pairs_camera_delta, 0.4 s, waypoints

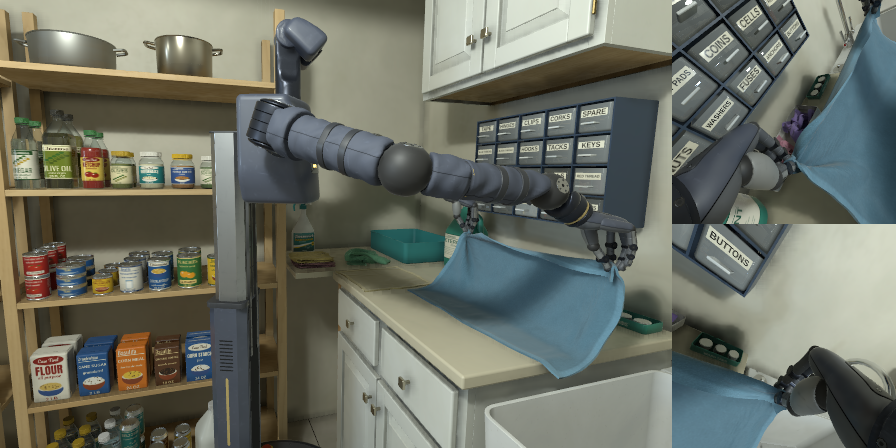R 578 82 809, 32 94 16, 94 -33 4, 0, tips 13 38 125, 21 52 126, 3 52 126, -13 47 122, -27 49 110. L 428 17 1261, 11 99 10, -95 8 29, 0, tips 20 -45 123, 19 -60 127, 4 -49 124, -13 -47 122, -27 -49 109. Base. Camera 1286, 1 -99 -13

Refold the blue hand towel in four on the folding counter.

R: position x=+28 y=+17 z=+11 rotation rx=+0.0 ry=+1.0 rz=-2.7 thumb thumb_x=+6 thumb_y=+37 thumb_z=-18 index index_x=-2 index_y=-22 index_z=-10 middle middle_x=+1 middle_y=-11 middle_z=-6 ring ring_x=+0 ring_y=+1 ring_z=+0 little little_x=+0 little_y=+0 little_z=+0 | L: position x=+29 y=+16 z=+13 rotation rx=-0.2 ry=+5.7 rz=+0.1 thumb thumb_x=-1 thumb_y=-27 thumb_z=-15 index index_x=+1 index_y=+26 index_z=-11 middle middle_x=+0 middle_y=+6 middle_z=-3 ring ring_x=+0 ring_y=+0 ring_z=+0 little little_x=+0 little_y=+0 little_z=+0 | base forward=+0 left=+0 turn_left=+0.0
